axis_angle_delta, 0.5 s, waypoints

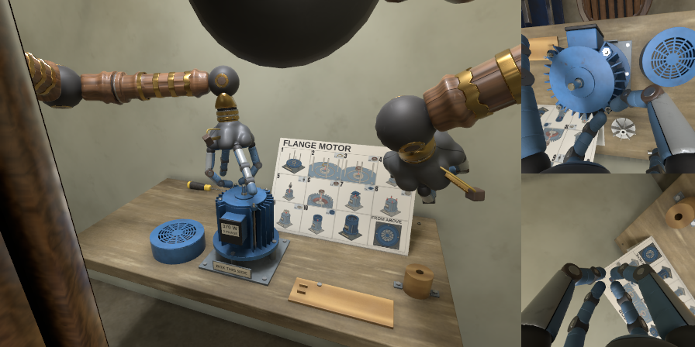R 579 -412 288, 78 -26 -57, 12 95 -27, 19, tips 0 -19 179, 19 0 178, 0 19 178, -20 0 178. L 583 58 190, -15 -14 -98, -69 72 0, 16, tips 0 18 163, 146 0 157, 0 -17 162, -144 0 160. Base. Camera -138 -316 569, 85 35 -39, 37 -93 -2

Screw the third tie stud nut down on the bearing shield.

right position: 0.0 0.0 0.0; rotation: -0.98 0.12 -0.17 0.1; gripper: 1.9; thumb: 0.0 0.0 0.0; index: 0.0 0.0 0.0; middle: 0.0 0.0 0.0; ring: 0.0 0.0 0.0
left position: 0.0 -0.1 0.0; rotation: 0.01 0.01 1.00 6.0; gripper: 1.2; thumb: 0.0 -0.4 0.0; index: 0.0 0.0 0.0; middle: 0.0 0.2 0.1; ring: -0.3 0.0 -0.3
base: 0.0 0.0 0.0
